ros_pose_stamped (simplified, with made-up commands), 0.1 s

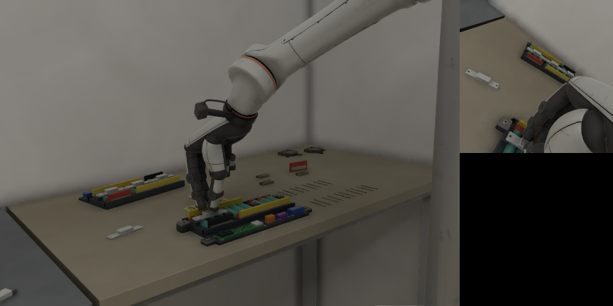R 379 465 858, 0 1 -100, 75 66 0, 0, tips 22 54 177, 34 76 178, 9 75 178, -14 57 94, -30 55 84. Base. Camera -518 355 1149, 98 7 -21, 7 -100 -3
pose: {position: {x: 0.3794, y: 0.4652, z: 0.8584}, orientation: {x: -0.413, y: -0.911, z: -0.002, w: 0.003}}
gripper: {position: 0.0000}
thumb: {thumb_x: 0.0217, thumb_y: 0.0543, thumb_z: 0.1765}
index: {index_x: 0.0340, index_y: 0.0756, index_z: 0.1784}
middle: {middle_x: 0.0092, middle_y: 0.0749, middle_z: 0.1780}
ring: {ring_x: -0.0140, ring_y: 0.0567, ring_z: 0.0935}
little: {little_x: -0.0301, little_y: 0.0552, little_z: 0.0842}
base: {forward: 0.0000, left: 0.0000, turn_left: 0.000}

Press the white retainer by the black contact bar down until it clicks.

pose: {position: {x: 0.3795, y: 0.4651, z: 0.8580}, orientation: {x: -0.413, y: -0.911, z: -0.002, w: 0.003}}
gripper: {position: 0.0001}
thumb: {thumb_x: 0.0217, thumb_y: 0.0583, thumb_z: 0.1765}
index: {index_x: 0.0338, index_y: 0.0737, index_z: 0.1783}
middle: {middle_x: 0.0092, middle_y: 0.0736, middle_z: 0.1779}
ring: {ring_x: -0.0141, ring_y: 0.0567, ring_z: 0.0930}
little: {little_x: -0.0296, little_y: 0.0552, little_z: 0.0842}
base: {forward: 0.0001, left: 0.0001, turn_left: 0.000}
